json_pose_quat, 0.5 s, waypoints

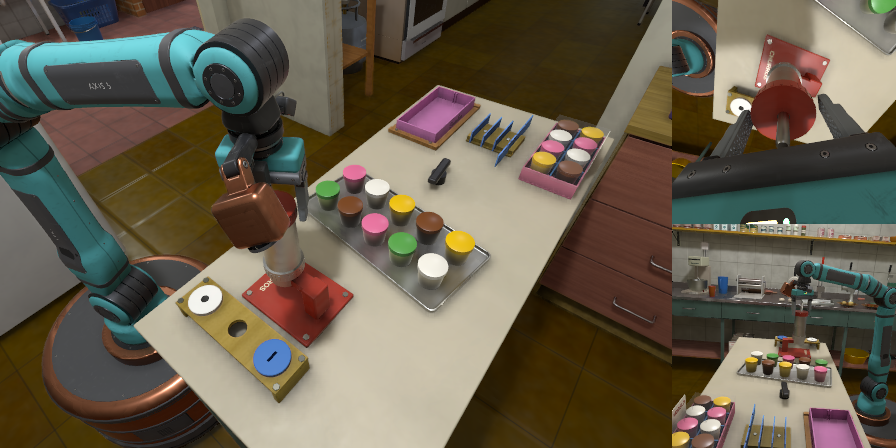R 621 48 230, 0 -1 -100, 96 30 -1, 84. Base. Camera 898 -290 642, -31 61 -73, 91 41 -4
{"arm": {"position": [0.621, 0.048, 0.230], "rotation": [0.000, 0.593, 0.805, -0.004], "gripper": 0.084}, "base": [0.000, 0.000, 0.000]}

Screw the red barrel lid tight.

{"arm": {"position": [0.620, 0.049, 0.230], "rotation": [0.002, 0.013, 1.000, -0.001]}, "base": [0.000, 0.001, 0.001]}
